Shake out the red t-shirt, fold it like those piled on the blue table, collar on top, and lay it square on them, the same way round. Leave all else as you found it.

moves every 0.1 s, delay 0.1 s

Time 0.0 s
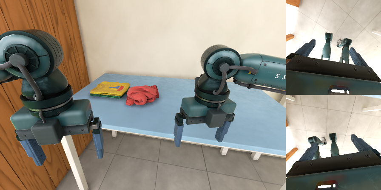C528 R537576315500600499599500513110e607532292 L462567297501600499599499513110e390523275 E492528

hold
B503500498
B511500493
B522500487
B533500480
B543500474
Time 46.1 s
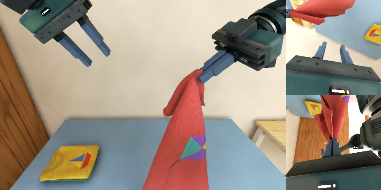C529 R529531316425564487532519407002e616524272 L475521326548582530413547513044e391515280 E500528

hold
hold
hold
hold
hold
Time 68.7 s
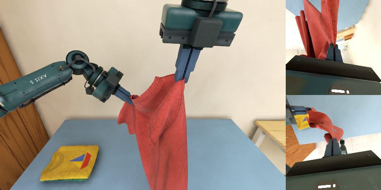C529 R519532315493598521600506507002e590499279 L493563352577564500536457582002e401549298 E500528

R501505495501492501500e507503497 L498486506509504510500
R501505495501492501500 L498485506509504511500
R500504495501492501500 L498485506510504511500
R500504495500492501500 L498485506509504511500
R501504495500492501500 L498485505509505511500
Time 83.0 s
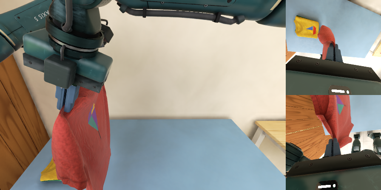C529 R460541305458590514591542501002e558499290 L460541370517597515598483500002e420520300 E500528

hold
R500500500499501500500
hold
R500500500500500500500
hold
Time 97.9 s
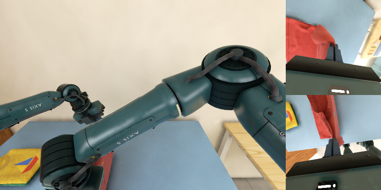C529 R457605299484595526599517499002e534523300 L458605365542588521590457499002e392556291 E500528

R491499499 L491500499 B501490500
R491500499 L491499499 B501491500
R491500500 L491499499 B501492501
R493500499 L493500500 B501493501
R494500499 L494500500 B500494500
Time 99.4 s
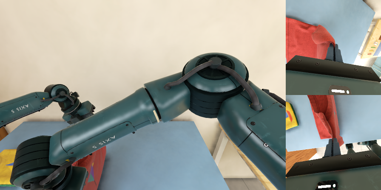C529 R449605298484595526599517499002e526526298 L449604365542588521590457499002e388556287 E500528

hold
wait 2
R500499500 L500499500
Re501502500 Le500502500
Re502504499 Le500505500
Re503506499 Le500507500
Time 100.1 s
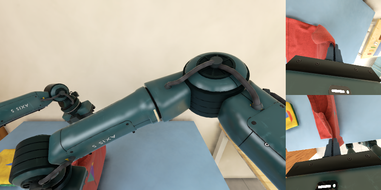C529 R448603298484595526599517499002e527525298 L449603365542588521590457499002e388555287 E500528

Re503507499 Le500508500
R500499499e503508498 Le500509501
Re503509498 L500499500e500511501
Re503510498 Le500511501
Re503511498 Le501511501
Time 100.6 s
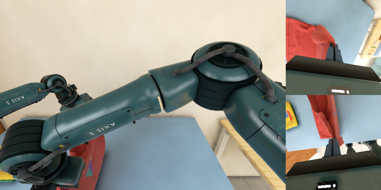C529 R449594298484595526599517499002e528521297 L449594364542588521590457499002e388552288 E500528

Re504512498 Le501512501
Re503512497 Le501512501
Re503512497 Le502513502
R500500499e503512497 Le502513502
R500500499e502511497 Le502511502
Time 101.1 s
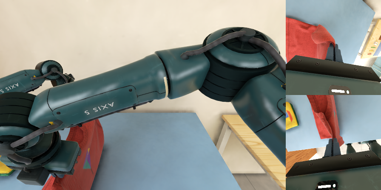C529 R449583298483595526598517499002e530516296 L449583364542588521590457499002e388547288 E500528

Re502510498 L501500501e502510501
Re502509498 Le502508501
R500501500e501508498 L500501500e501507501
Re501506499 Le500506500
hold
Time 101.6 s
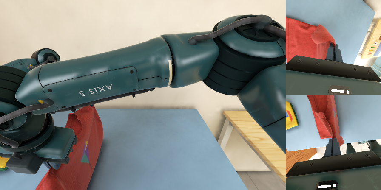C529 R449576298483595526599517499002e531513295 L449575365542588521591457499002e389544289 E500528

hold
hold
hold
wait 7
R507506500499500501500 L506506501500500501500
R513511500498500502500 L513512501499500503500
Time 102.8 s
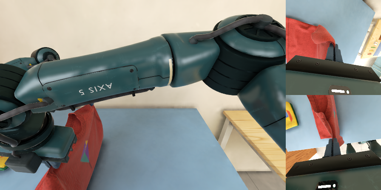C529 R449576298483595526598517499002e533514296 L449575365542588521591458499002e390544289 E500528

R517513501498500502500 L517514501498500504500
R517514500498499502500 L516514501499500504500
R516515500498499502500 L516515500499500504500
R517515500498500502500 L517515500499500504500
R518515500498500502500 L518515501499501504500
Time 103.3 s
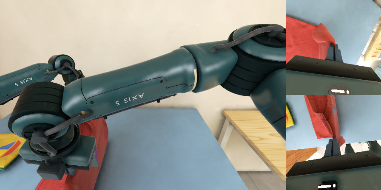C529 R458583298479595522598522500002e543517300 L458583365535592519593465500002e396545294 E500528

R519515500498500502500 L517516501499501504500
R519516501499499502500 L518517500499500504500
R519517501499499503500 L520517500499500504500
R521519500499500503500 L521518500500500505500
R522520500499500503500 L522519501500500505500
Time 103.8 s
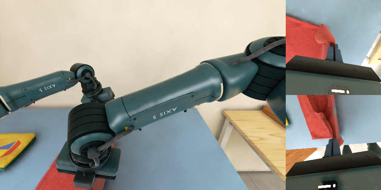C529 R467591298474595520597526500002e552520303 L468592365528594517596471500002e403547299 E500528

R523520500499500504500 L523520501500500504500
R524521500499500504500 L523521500500500504500
R525521500499499503500 L524521500500500505500
R525522500499499503500 L525522500499500505500
R525522501499500503500 L525522500499500504500
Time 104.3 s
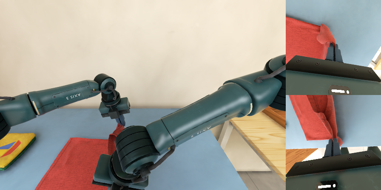C529 R482604298467593518594533500002e571529304 L482604365519597516598481500002e417551305 E500528

R524522501499500503500 L524522501500500504500
R524522500499500503500e529514495 L524521501500500505500
R524521500499500504500e528514492 L524521500500500505500
R523520500499499504500 L523520500500500505500e529506503
R522519500499499503500 L521518500500501504500e531505504
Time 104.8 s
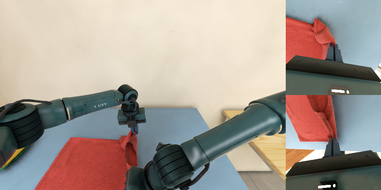C529 R495615298461590516592540500002e586537301 L495615365510598515599490500002e434554308 E500528

R521519500499500503500 L520517500500501504500
R520518500499500503500 L519518500500500504500
R518515500499500503500 L518516500499500505500
R517514500499500504500 L517514500499500505500
R515513500499500504500 L515512500500500505500
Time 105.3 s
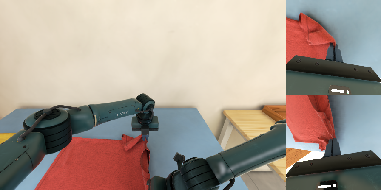C529 R506625298455588514589546499002e600545294 L506625365502599514600498500002e451559307 E500528

R513511501499500505500 L513511500500500504500
R512510501500499505500 L512510500500500504500
R512510500500500505500 L511510500500500505500
R511509500500500505500 L511509500500500505500
R509507500500500505500 L509507500501500504500
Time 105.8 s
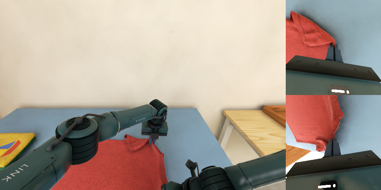C529 R512631298447584514585553499002e608549288 L512631365494599514600506500002e464562304 E500528

R506504500500500503500e509508490 L505504500501500503500
Re504505495 L501501500500500501500
L500500500
hold
hold
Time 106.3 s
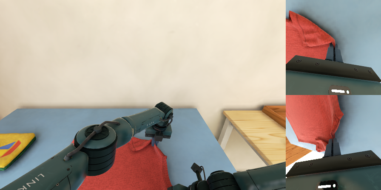C529 R515633298444581514582557500002e612552284 L515633365490598514599510500002e474564300 E500528

hold
hold
E508512
E523538
E541567
E552584
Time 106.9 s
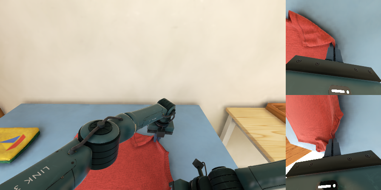C534 R519631297445581517582557495002e615550278 L523631364491598515599510495002e478562302 E503533

E550579
E534554
hold
hold
hold
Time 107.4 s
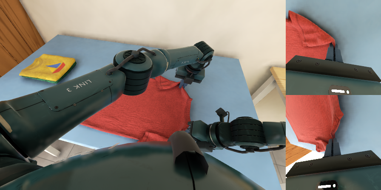C552 R533623294449581528579557479002e623543256 L550624359494598516596510475002e493554307 E515552

hold
hold
hold
R501503499 L500505499
R502504499e502506496 L501508499
R502504499e502508495 L502507499
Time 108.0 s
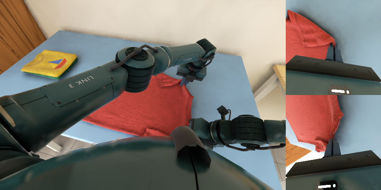C553 R533624294449581528579557478002e623543255 L551625358494598516596510474002e494555306 E515552

R502502499500500501524e501506495 L501505499500500500525
R501501500e502503498 Le503505496
R500501500500500500500e500501500
Re500501500
L499500501
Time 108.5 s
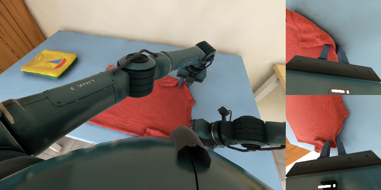C553 R534624294449581528579557478026e624545253 L551626358494599516596510474027e495557305 E515552

hold
L500500500
R502497500500500498500 L502497500500500499500
R504493499499500497500 L502492500501500498500
R505489499499500497500 L502486499501500497500
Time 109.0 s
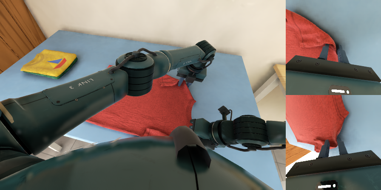C553 R535623293451582528580555478026e624543254 L551624358496598517596509474027e492556307 E515552

R507486499499500496500 L501482499501500496500
R509484498499500496500 L502480498500500496500
R509482498499501496503 L501479499500500497503
R510480500497503495500 L497479500500499498500
R512479504495506494506 L491478501500498498504
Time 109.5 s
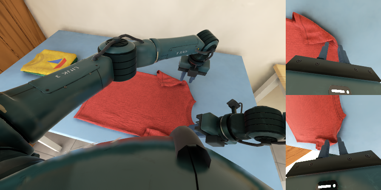C553 R539615293457586526584549476029e625537251 L551615357501598518597504475030e484553314 E515552

R514477508495508493500 L483476503500497498500
R516475511495508493504e497475500 L476475505500497499500
R518474515495507493500 L471475506500497499500
R517476517495507493503 L469477507499497499506
R516481517495508493500 L467482507499497499500
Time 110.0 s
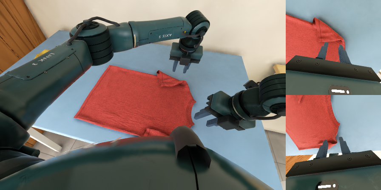C553 R548602299472593522585535460040e624525251 L539601360503598518598501480038e469547322 E515552

R515486517495508493500 L468487507499497499500
R512490517495510495500 L469491507499493499500
R510493516496513498500 L469494507498488500500
R510496516496514499500 L469496507497486500500
R511496516496514499500 L468496507497486499500
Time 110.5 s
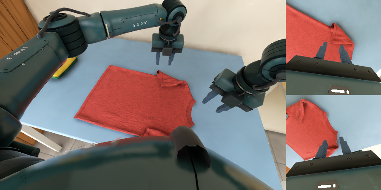C553 R555595309485597517576523439040e620518255 L520595364502599515600499497040e450544326 E515552

R510496517497513499500 L467496507498486499500
R509496517497513499500e492495509 L466497507498486500500
R509497517496514499500e491493510 L465497507497486500500
R510497517496514499500 L464497507497487499500
R510497517497513498500 L463497508498487499500
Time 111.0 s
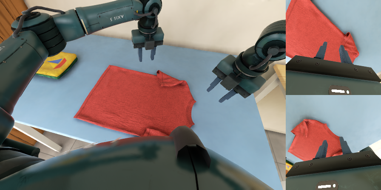C553 R561593318491599513558516420040e616516260 L501593369500599510597497523040e435544326 E515552

R509497518497513498500 L463498508498486500500
R508497519496513499500 L462498508497486500500
R508498519496513499500 L461498509497487499500
R508498519497514499500 L459499509498486499500
R508498519497514499500 L458499509498486500500
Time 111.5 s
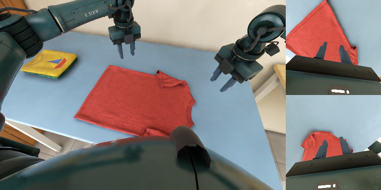C553 R566592328496600507535508407040e611516267 L479592374500600506587498548040e421544323 E515552

R507499520496513499500 L458499509497487500500
R507499521496513499500 L458499510497487499500
R507499521497513498500 L456499510498486499500
R506499519497513499500 L458499509498487500500
R503500511498508499500 L474500505499492500500
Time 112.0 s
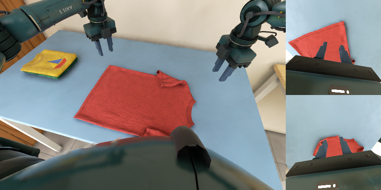C553 R570592339499600501513501401040e605517273 L458592379500600501574499568040e413543319 E515552

R501500504
L500500500500500500500
hold
hold
hold
hold
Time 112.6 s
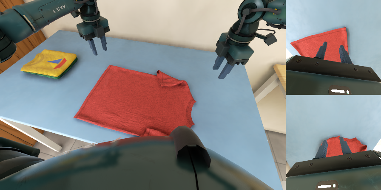C553 R570592341500600500508500400040e603517276 L454592380500600500571500571040e410543318 E515552

hold
R501500501
hold
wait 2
B500502500
B501507500
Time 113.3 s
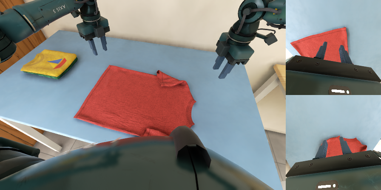C553 R570592341500600500509500400040e603518276 L454592380500600500571500571040e410543318 E515552

L500500500 B503515500
B505522500
B506528499
B506530499
B506531499
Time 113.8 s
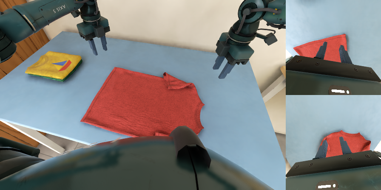C553 R570592341500600500509500400040e604518275 L454592380500600500571500571040e412543317 E515552

B506529500
B505525500
B504518500
B502511500
hold
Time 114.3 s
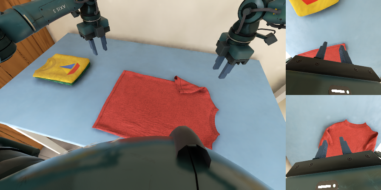C553 R570591341500600500509500400040e604518275 L454592380500600500571500571040e411543318 E515552

hold
hold
hold
hold
hold
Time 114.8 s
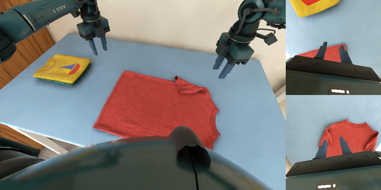C553 R570592341500600500509500400040e603518276 L454592380500600500571500571040e410543318 E515552

hold
E497500
E481500
E457500
E441500
E446500
hold
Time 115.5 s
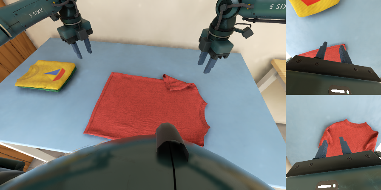C553 R549592352500600500526500403040e593518293 L428592370500600500557500582040e396543301 E505552

hold
hold
hold
hold
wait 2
R493508501500502500500 L508508504500496500500
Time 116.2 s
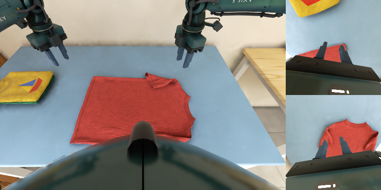C553 R539592355500600500534500406040e587518301 L416592364500600500550500587040e390543292 E500552

R486516501500504500500 L516517508500491500500
R484520502500504500500 L519521509500489500500
R484519502500504500500 L519520509500489500500
R484518501500505500500 L518519509500490500500
R484518501500505500500 L518519509500490500500
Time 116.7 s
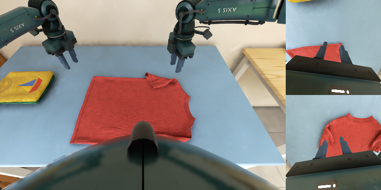C553 R531600356500600499527499404040e580522305 L425601368500600500534500594040e398548298 E500552

R484519501500504500500 L518520508500490501500
R485518502501504500500 L519519509501489500500
R485518502501505500500 L519519509501489500500
R484518502500505501500 L518519509500490500500
R484519501500504501500 L518519509500490500500
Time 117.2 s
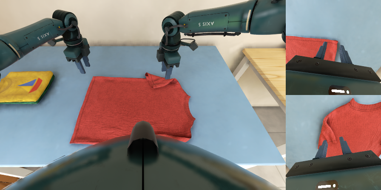C553 R523610357500600500518500402040e572529308 L436611372500600500515500599040e408552303 E500552

R485517501500504500500 L517519508500490500500
R491510501 L511511504
R497503500 L503503502
L500500501501500500500
hold
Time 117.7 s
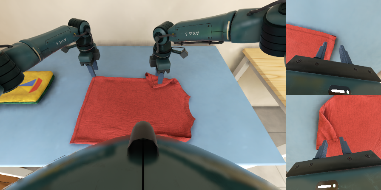C553 R518616357500600499514499401040e568532310 L441618375500600499504501600040e414555305 E500552

hold
R499506500500498500500 L498506499499500500500
R498513499500497500500 L497512498
R498515498500497500500 L497515498498500500500
R499513498500496500500 L497513498
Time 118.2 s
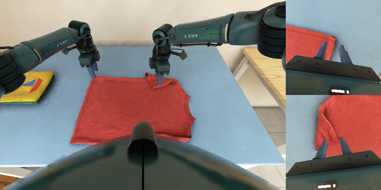C553 R517619357500600500516500401040e567534310 L441620375500600499504501600040e414556305 E500552

R499510499500496500500 L499510499499500500500
R499509499501496500500 L499508499499500500500
R499508499 L500507500499500500500
R500506500 L500506500
R500504501 L500505500
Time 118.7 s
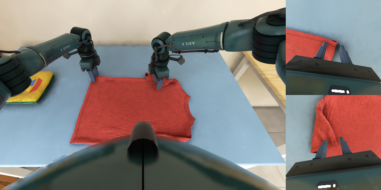C553 R517625356500600500523500403040e567537310 L440626374500600497504503600040e417558305 E500552

R500503500 L500504500
hold
L500500500
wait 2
R500502500 L500501500
R500503500
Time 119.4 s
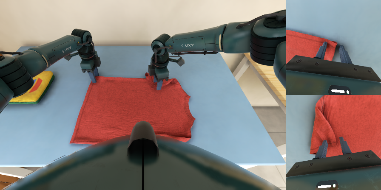C553 R517626356500600500522500403040e566538310 L440627374500600497504503600040e418559305 E500552

R500503500
L500501500
hold
hold
R500501500
R500502500
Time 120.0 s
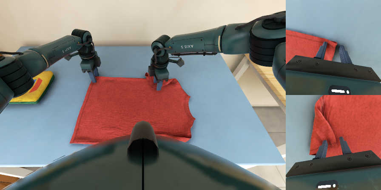C553 R517627356500600500522500403040e566538310 L440628374500600497504503600040e418559305 E500552

R500502500
hold
hold
R500501500
R500502500
R500502500
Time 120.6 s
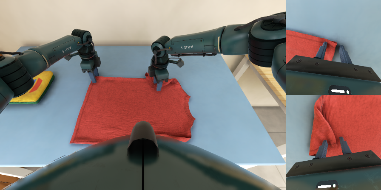C553 R517628356500600500522500403040e566539310 L440628374500600497504503600040e418559305 E500552

hold
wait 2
R500501501
R500502501
R499502500
hold
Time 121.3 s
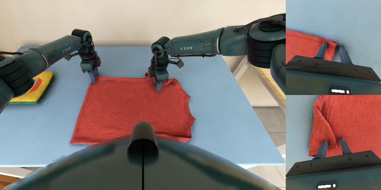C553 R517629356500600500522500403040e565540310 L440628374500600497504503600040e418559305 E500552

hold
hold
R500502500
hold
R500502500
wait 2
R500499500 L500501500500500500497
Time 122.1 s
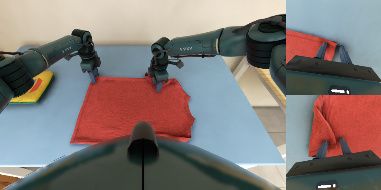C553 R517629357500600501522501403040e565540310 L440628374500600497504503600040e418559305 E500552

R500497500499500500493 L500501499500500500491
L500501498
R500499501500500500488 L500501498500500500495
L499501497
R500500501500500500493 L499501497500500500493
